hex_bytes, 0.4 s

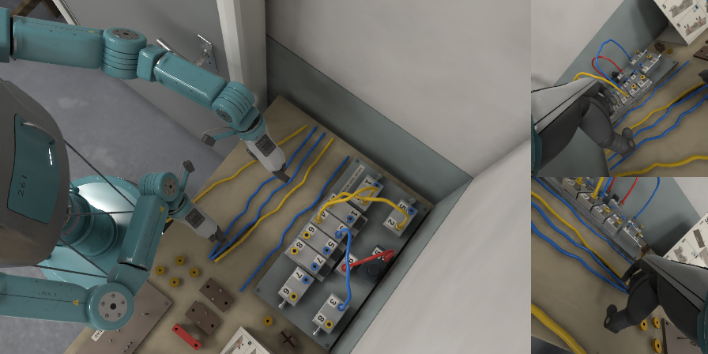R -163 1365 231, 1 100 0, 73 0 -68, 35, tips 15 13 111, 15 81 112, 6 43 74. L -9 1219 348, 0 100 0, -75 0 66, 35, tips 15 -12 111, 15 -82 112, 6 -44 74. Base. Camera 1406, -1 97 26, 100 1 0

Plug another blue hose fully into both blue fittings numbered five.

6C67FF8307FC81B86EA4F800800800800800800800800800800800800800800800A1E800800800800800800800800800800800800
